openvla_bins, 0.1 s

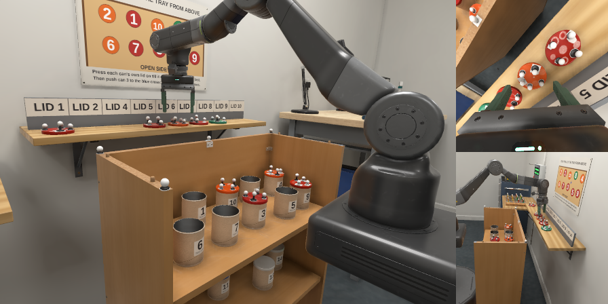R -182 -157 973, -5 94 33, -100 -2 -7, 88. Base. Camera 390, 4 -97 -22

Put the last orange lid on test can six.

128 131 129 128 128 128 204 128 128 128
